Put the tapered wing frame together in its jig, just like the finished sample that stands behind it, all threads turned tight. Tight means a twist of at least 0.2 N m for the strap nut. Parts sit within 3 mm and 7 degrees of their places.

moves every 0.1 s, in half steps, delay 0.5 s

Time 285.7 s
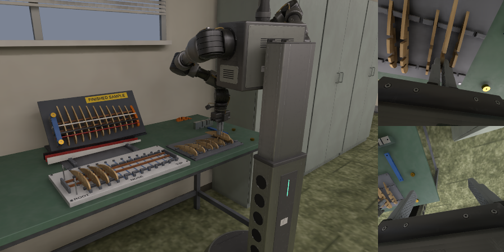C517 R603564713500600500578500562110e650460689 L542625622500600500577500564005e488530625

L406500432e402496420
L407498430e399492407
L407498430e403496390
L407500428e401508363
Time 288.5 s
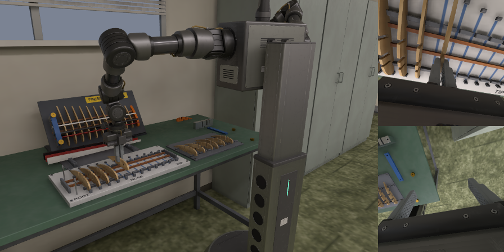C517 R603564713500600500578500562110e650460689 L424625524500600501577500564005e439507488

hold
L500502500
L502506500498500498500
L502510500
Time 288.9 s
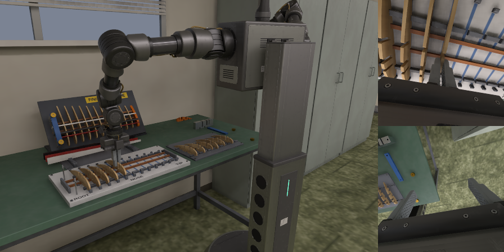C517 R603564713500600500578500562110e650460689 L422628523500600500577500564005e438508490

L502514500
L500514500
L500514500
L500510500
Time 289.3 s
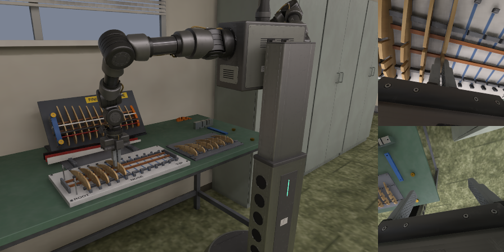C517 R603564713500600500578500562110e650460689 L422628523500600501577500564005e438508490

hold
hold
hold
L500506500500500500513
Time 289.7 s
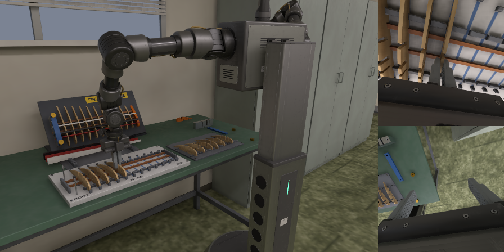C517 R603564713500600500578500562110e650460689 L422631523501600500577500564005e437509492

hold
hold
hold
L502496500
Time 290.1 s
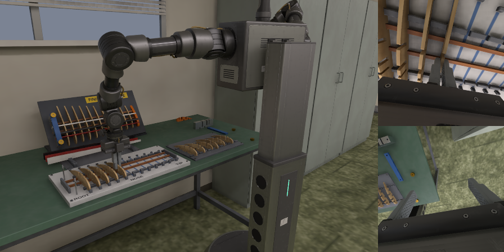C517 R603564713500600500578500562110e650460689 L422631523500600500577500564005e437510493

L502484498
L502470500
L507456507
L518452518500500500503
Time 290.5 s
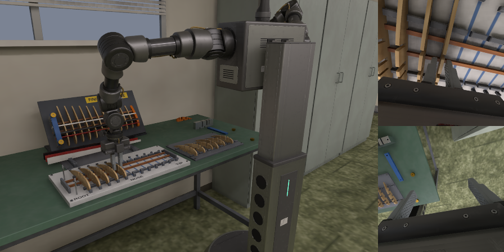C517 R603564713500600500578500562110e650460689 L422632523500600500577500564018e437510493

L548468539
L574488562
L591500578
L590502582
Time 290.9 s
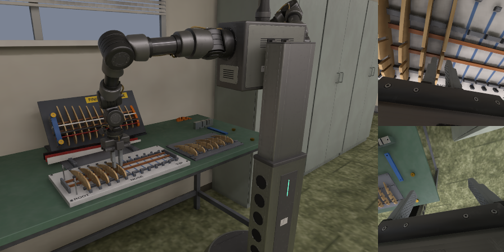C517 R603564713500600500578500562110e650460689 L422628523500600500577500564018e438509491

L590502580
L593502578
L593502576
L595502578e465540611
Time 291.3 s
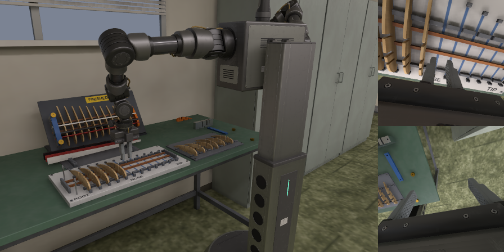C517 R603564713500600500578500562110e649460689 L433623532500600500577500564021e439507489

L592502580e469542632
L590502582
L590502580500500500500
L593502578
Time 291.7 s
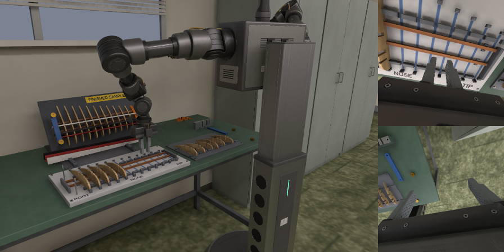C517 R603564713500600500578500562110e650460689 L451623548500600500577500564021e433513502

L593502578
L589502575e538538677
L580500568e544526657
L565500553e546516623
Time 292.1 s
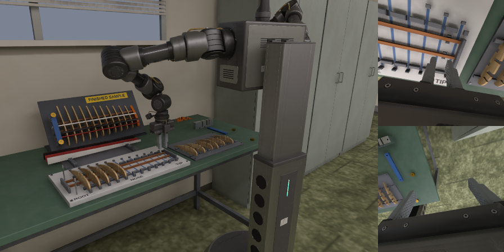C517 R603564713500600500578500562110e650460689 L470624563500600500577500564021e427522527

L547500537e538510584
L528500523e525506551
L513500509e512504523
L504500502e503500508
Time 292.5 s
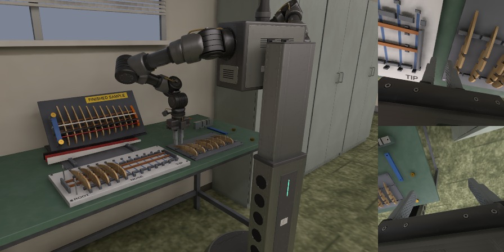C517 R603564713500600500578500562110e649460689 L488624578500600500577500564021e431531561

L500500500
hold
hold
L502512498
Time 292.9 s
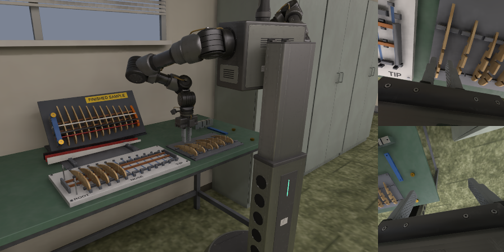C517 R603564714500600500578500562110e649460689 L496624585500600499577500564021e439534580

L503526494
L503538494
L501540494
L500536498502500500500
L500526500
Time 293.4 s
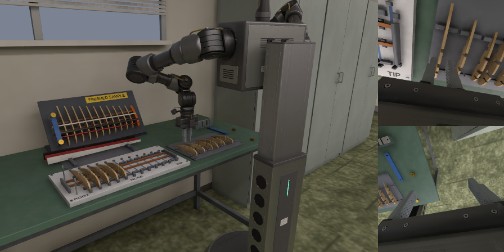C517 R603564713500600500578500562110e650460689 L497624585500600499577500564021e439534581

L502514500
hold
hold
L500500500500500500479
